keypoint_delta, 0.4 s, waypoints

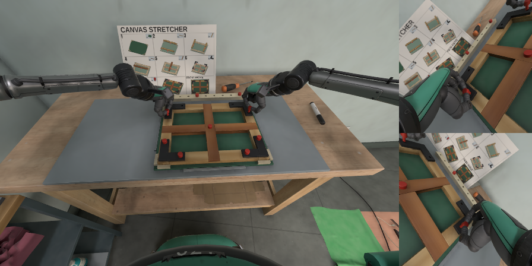R 202 398 461, 1 100 3, -48 -2 88, 4, tips 17 33 106, 18 59 108, 6 45 63, -10 43 56, -22 42 51. L -125 400 442, 1 100 2, -37 2 -93, 4, tips 18 -33 106, 18 -59 108, 7 -45 63, -10 -43 56, -22 -42 51. Base. Head -3 46. Camera 463, 0 77 64, 100 0 0

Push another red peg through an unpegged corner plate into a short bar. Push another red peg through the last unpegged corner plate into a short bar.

R500510500498500503502500495t501510495i502488493m500500500r500499500l501498501 L500509500502501505499501496t501491495i502511494m500500500r500500500l501500500 B500500500 E500500
